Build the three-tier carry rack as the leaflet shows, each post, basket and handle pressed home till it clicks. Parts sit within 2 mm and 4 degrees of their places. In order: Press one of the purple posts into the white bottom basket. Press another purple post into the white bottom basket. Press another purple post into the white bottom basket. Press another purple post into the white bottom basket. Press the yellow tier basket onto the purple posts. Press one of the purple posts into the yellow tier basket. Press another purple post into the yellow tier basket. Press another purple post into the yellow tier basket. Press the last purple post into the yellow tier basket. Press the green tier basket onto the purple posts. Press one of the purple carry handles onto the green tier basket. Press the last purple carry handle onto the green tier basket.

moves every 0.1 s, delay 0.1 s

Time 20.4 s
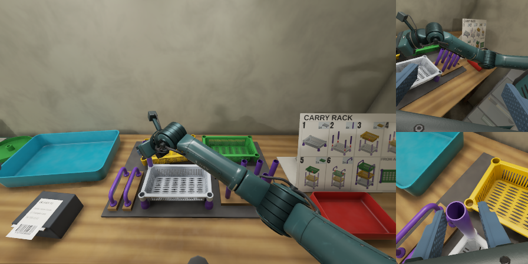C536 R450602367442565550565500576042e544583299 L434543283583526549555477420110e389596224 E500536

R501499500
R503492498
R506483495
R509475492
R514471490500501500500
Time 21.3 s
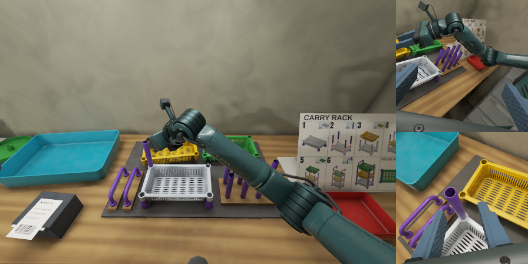C536 R465588360443565551567500575042e555584300 L434543283583526549555477420110e389596224 E500536

R552501485499502500500
R552502485500502499500
R551502485499502499500
R551503485499503500500
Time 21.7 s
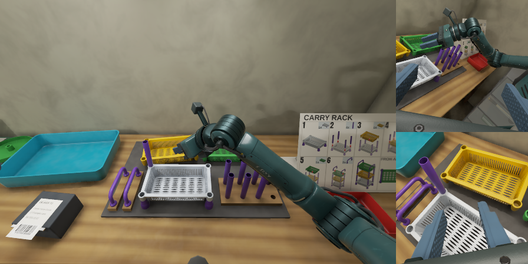C536 R488589354445565553569499572042e575588294 L434543283583526549555477420110e389596224 E500536

R552503485
R552503485499502499500
R552503486499502499500
R552504486499502500500
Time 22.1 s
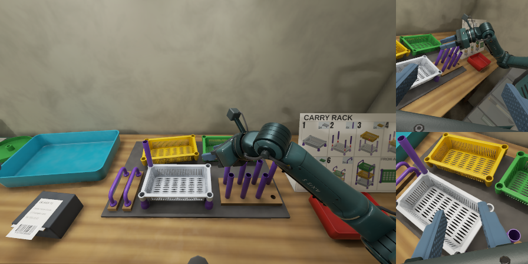C536 R511589348447566554572500570042e594589284 L434543283583526549555477420110e389596224 E500536

R551505485500502500500
R551505485500502499500
R551506486499503499500
R550508486
